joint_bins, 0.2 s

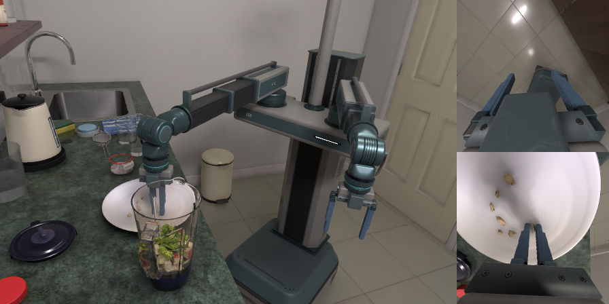R joints -10 152 194 0 -90 -26, 788 -42 926, 1 0 -100, -59 81 -1, 12. L joints 25 31 64 0 -90 -1, 501 378 926, 0 0 -100, 41 -91 0, 80. Torso joints 676. Camera 1231 541 1471, -70 -55 -44, -64 77 6

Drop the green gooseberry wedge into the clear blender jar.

128 128 128 128 128 128 30 128 128 128 128 128 128 255 130
